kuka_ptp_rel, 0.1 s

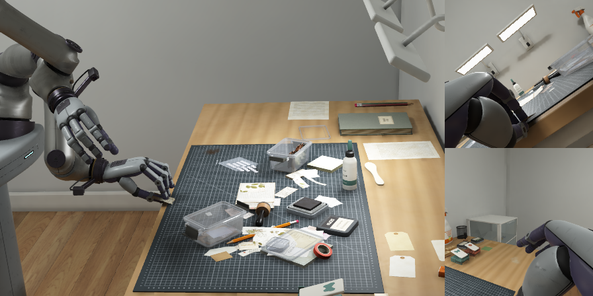R joints -12 31 107 69 -62 -17, 602 -299 970, 68 -9 -73, 28 -89 37, 106, tips 16 -12 136, 28 115 137, 5 116 138, -18 116 134. L joints -40 79 87 58 -77 -32, 599 -62 752, 65 16 -74, -72 -17 -67, 0, tips 19 -49 133, 24 -65 137, 6 -65 139, -14 -81 134. Camera 1325 -1566 1502, -32 88 -35, 94 33 -6

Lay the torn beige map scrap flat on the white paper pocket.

L: PTP_REL {A1 -0.16, A2 -0.55, A3 0.36, A4 0.20, A5 0.07, A6 -0.19}
L: SET_thumb({thumb_x -0.7, thumb_y 0.5, thumb_z 1.1})
